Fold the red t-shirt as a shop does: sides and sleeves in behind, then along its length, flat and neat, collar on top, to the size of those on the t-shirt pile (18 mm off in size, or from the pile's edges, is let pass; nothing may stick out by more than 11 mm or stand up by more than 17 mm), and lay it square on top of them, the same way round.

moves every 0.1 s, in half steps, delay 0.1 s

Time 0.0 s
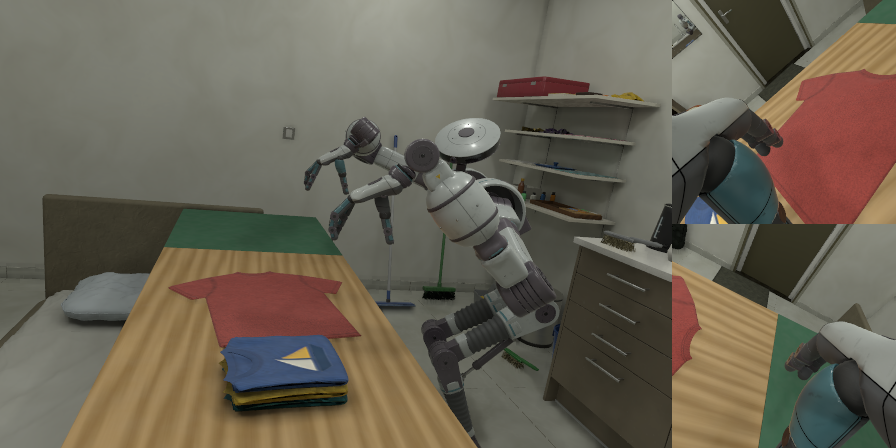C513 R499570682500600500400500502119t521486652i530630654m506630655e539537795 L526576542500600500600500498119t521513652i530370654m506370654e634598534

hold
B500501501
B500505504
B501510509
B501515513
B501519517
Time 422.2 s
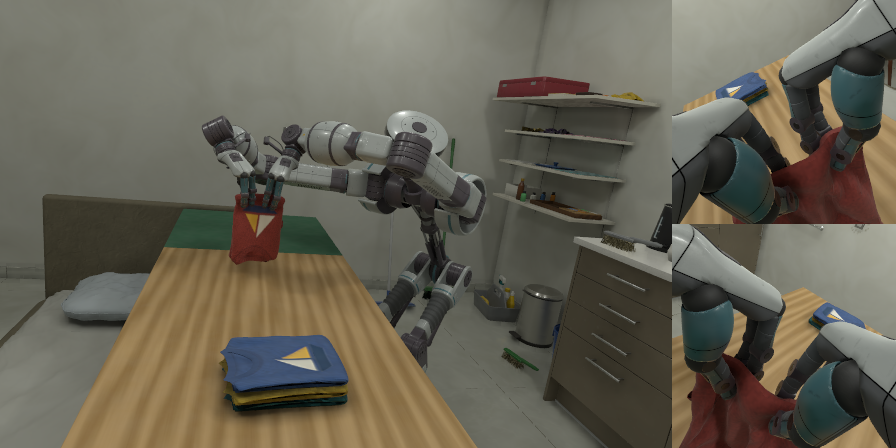C513 R436579627521597512554499416000t522543654i530566655m503562655e433567741 L451579632477597497493501600000t521456654i529434655m503438655e557526598

R498478505495502498500 L498478505495504498500
R500482504495502498500 L499482503496502500500
R499484503496504498500 L500486500497502499500
hold
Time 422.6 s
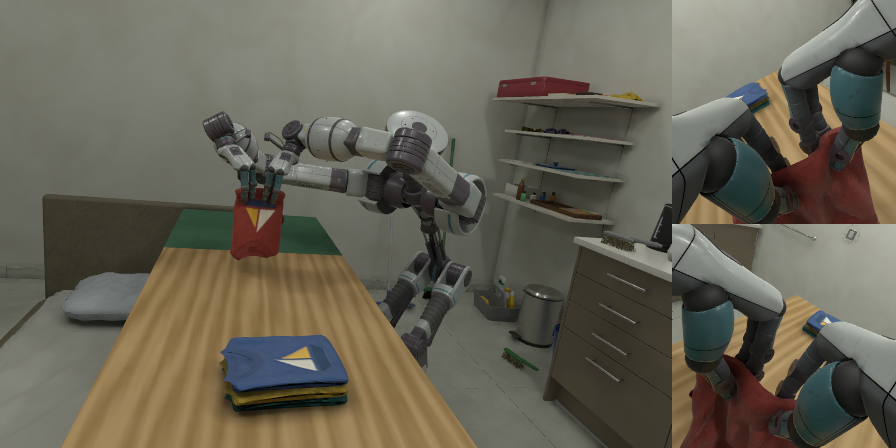C513 R436574628522597507553495415000t522543654i530566655m503562655e433567743 L451575633477597494495505600000t521456654i529434656m503438655e557523600

hold
L500500500
hold
hold
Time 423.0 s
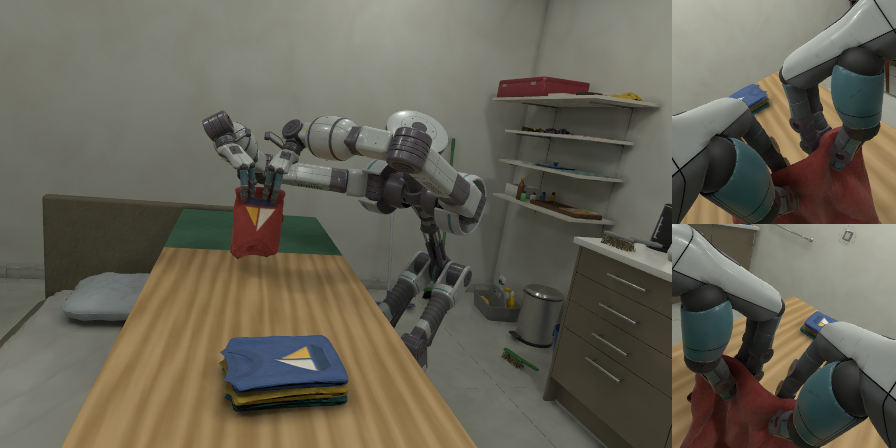C513 R435574628523597507552494415000t522543654i530566655m503562655e433567744 L451574633478597494496505600000t521456654i529434656m503438655e557522601

hold
hold
hold
hold
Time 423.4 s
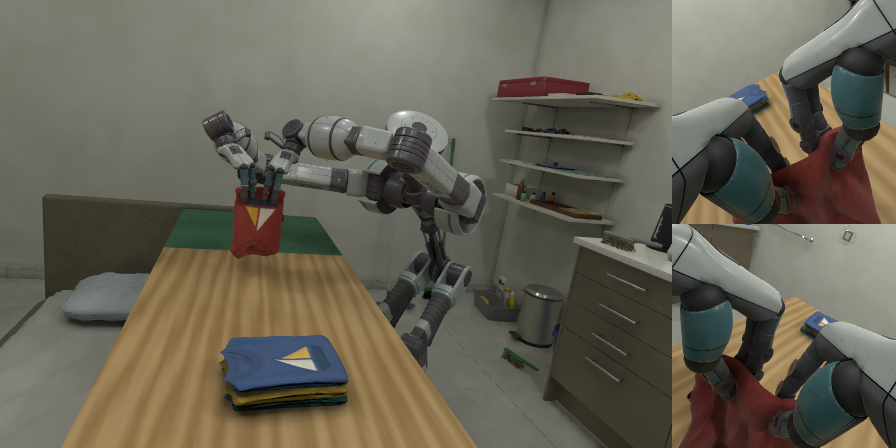C513 R435574628523597507552494415000t522543654i530566655m503562655e433567744 L451574633478597494496505600000t521456654i529434656m503438655e557522601

hold
hold
hold
hold
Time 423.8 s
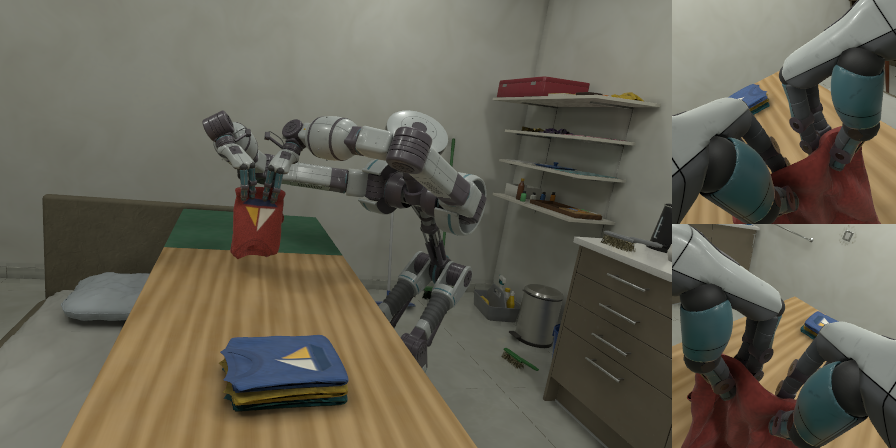C513 R435574628523597507552494415000t522543654i530566655m503562655e433567744 L451574633478597494496505600000t521456654i529434656m503438655e557522601

hold
hold
hold
hold
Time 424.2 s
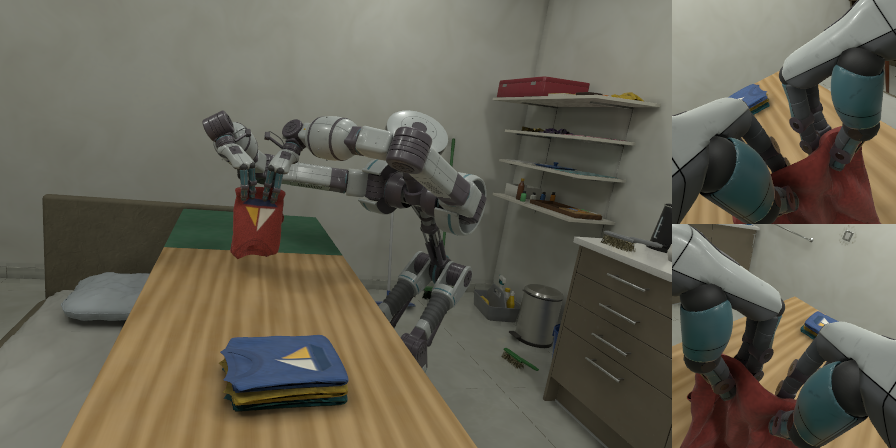C513 R435574628523597507552494415000t522543654i530566655m503562655e433567744 L451574633478597494496505600000t521456654i529434656m503438655e557522601

hold
hold
hold
hold
R501498497498502501500 L500498496497502499500
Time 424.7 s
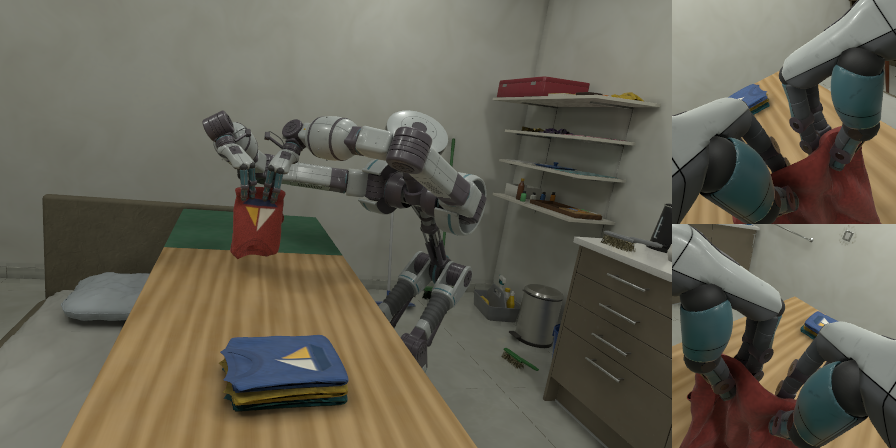C513 R435574628523597507552494415000t522543654i530566655m503562655e433567744 L451574633478597494496505600000t521456654i529434656m503438655e557522601

R500496496498506501500 L501496493497506499500
R500494496497508499500 L502496487497508499500e514492492
R501494493497510499500 L503494485498510501500e516494488
R502494492497512499500 L502494483497514499500e522492485
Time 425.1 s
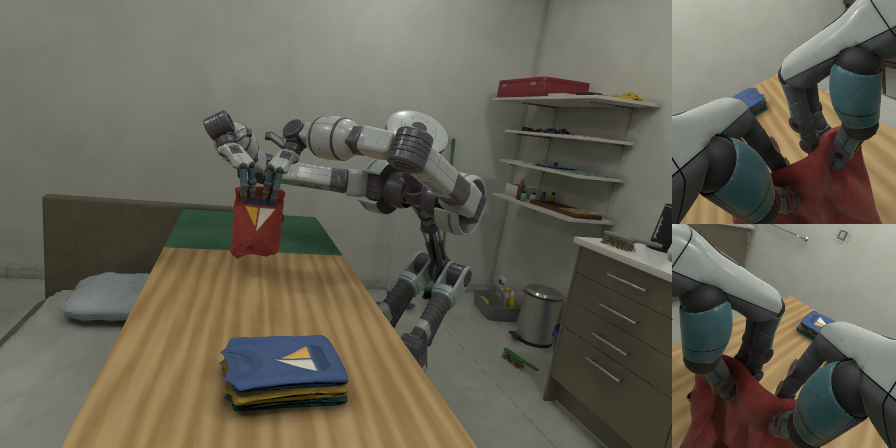C513 R435573627523597505549493413000t522543654i530566655m503562655e433567744 L451574632478597493499507600000t522456654i529434656m503438655e558522600

R501494490497516499500 L504494482497516499500
R500494488495516498500 L504494479497516499500
R502492487495518498500 L504494475496516500500
R503492485496520500500e500492521 L504492470496520500500
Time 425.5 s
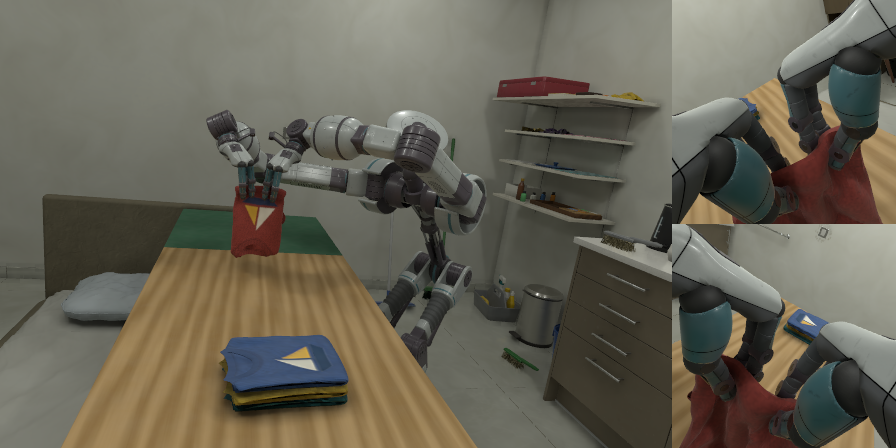C513 R436572625524597501540491409000t521543654i530566655m503562655e433567747 L452572628478597494510509599000t522456654i529434656m503438655e563521597

R502492483496522500500 L504492470496522500500
R505490481494522501500 L505490468496522500500
R505492481493522499500 L506492467496522500500
R504494479493522499500 L506492462496522500500
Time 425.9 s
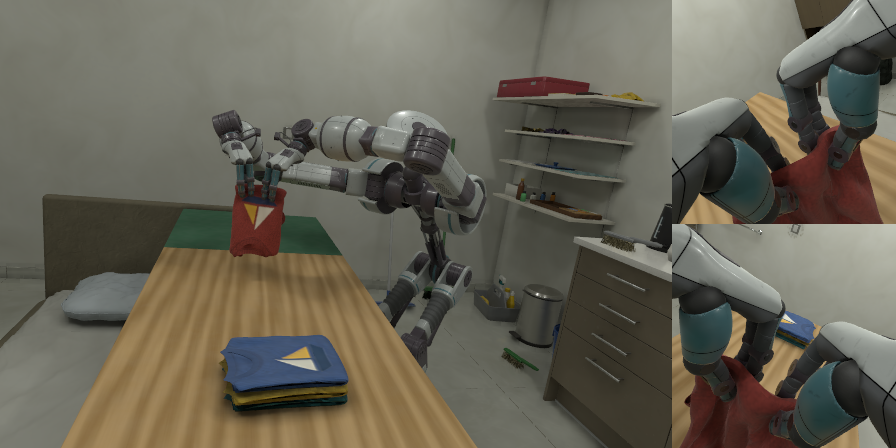C513 R436570621523597495526488404000t521544654i530566655m503562655e433565750 L452571622477597493524512596000t522456654i529434656m503438655e569521591

R505494476495524498500 L505494460497522502500
R509494474494524501500 L505494460497524502500e545506470
R508492473494524501500 L506494458495524503500
R509492472494522501500 L508492457495524503500
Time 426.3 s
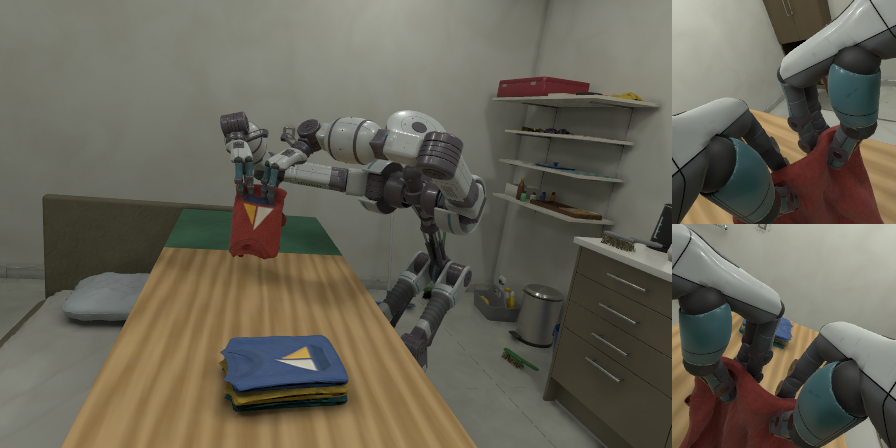C513 R437569616522597487510485402000t521544654i530566655m503562655e433565752 L453569614476597494539515591000t522456654i529434656m503438655e578523585

R511494471494522501500 L507494455495524503500
R512496468495524503500 L506494453495524503500
R512494468495524503500 L506496453497522502500
R511494466495522503500e501482493 L507494455497522502500e544512477
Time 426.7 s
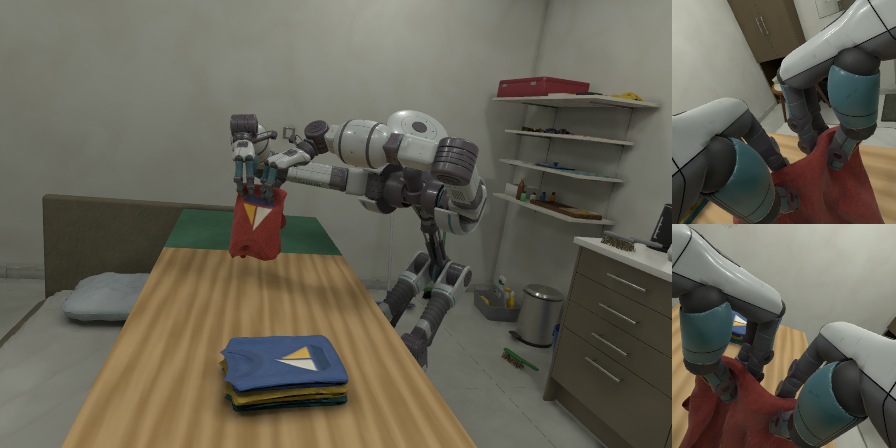C513 R439568610518596480494481402000t521544654i530566655m503562655e433563751 L454568605474596494554519582000t522456654i529434656m503438655e588526579

R511496466494522501500 L507494455495522503500
R512496468494522501500 L507494455495522503500
R513496467495520503500 L507496455497520502500
R512496465495518503500 L507496455498518504500
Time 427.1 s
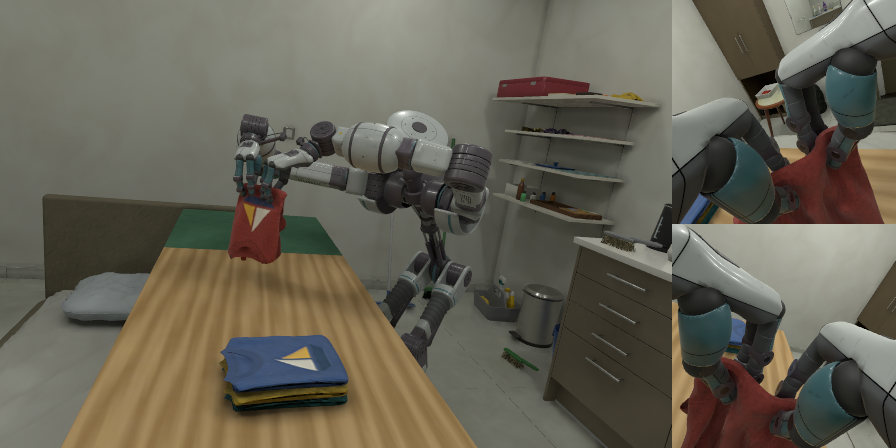C513 R441567603514596475479478405000t521544654i530566655m503562655e433560749 L456567595472596495565523572000t523456654i529434656m503439655e596529574

R512496465495518503500 L506498458498518504500
R512498468496518505500 L506498458498518504500
R513498470498516504500 L505496460498516504500
R512498472497514502500 L506496462498514504500e526512490
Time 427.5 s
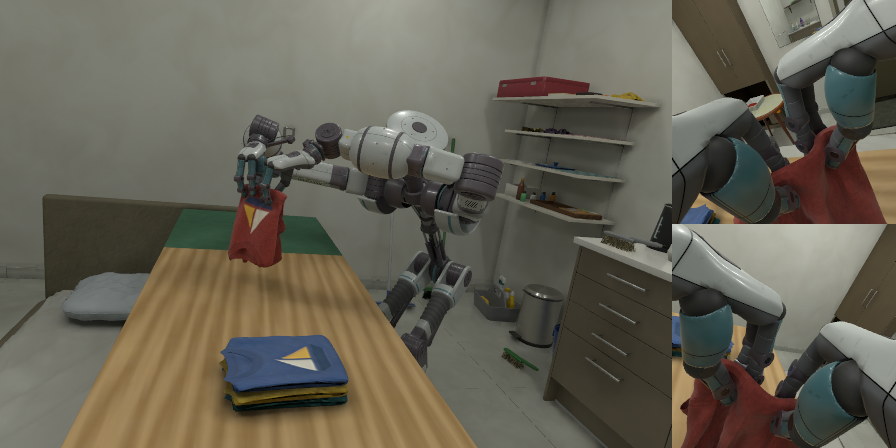C513 R444566595508595470467474409000t520544654i530566655m503563655e434559744 L457566587470595497574525562000t523456654i529434656m503439655e603534570

R510498473497512502500e503486477 L506500467498512504500e523510492
R509498474497512502500 L506500469498512504500e521508493
R509498476498510501500 L505500472499510503500e517512493
R509500479498508501500 L504498475498508501500
